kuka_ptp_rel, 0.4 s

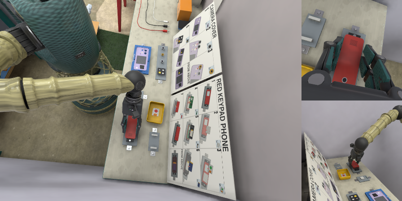R joints 126 17 62 108 88 88 126, 735 -17 54, 44 -42 -79, -70 -72 0, 47. Torso joints 423. Camera 864 -76 738, -24 29 -93, 62 78 8

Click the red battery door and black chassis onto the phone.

PTP_REL {A1 0.92, A2 0.27, A3 0.48, A4 0.04, A5 0.77, A6 0.48, A7 -0.57}
GRIP(37.5)
